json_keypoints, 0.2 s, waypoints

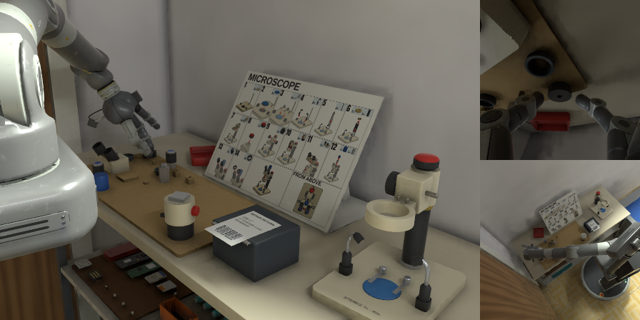R 492 616 39, 45 -22 -86, 44 90 1, 49, tips 0 -37 176, 30 125 157, 0 35 178, -30 125 157. Base. Camera 15 -653 473, 50 80 -34, 85 -53 1
{"arm": {"points": [437.9, 641.8, 142.7, 476.9, 584.5, 38.7, 507.6, 646.7, 39.1], "thumb": [0.0, -37.5, 176.3], "index": [30.3, 124.9, 156.6], "middle": [0.0, 35.1, 178.1], "ring": [-30.3, 124.8, 156.7]}, "base": [0.0, 0.0, 0.000]}

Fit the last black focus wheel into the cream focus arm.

{"arm": {"points": [436.5, 641.4, 136.1, 475.6, 584.6, 32.0, 506.2, 647.0, 32.6], "thumb": [0.0, -36.8, 175.9], "index": [30.3, 125.8, 156.5], "middle": [0.0, 35.3, 178.0]}}
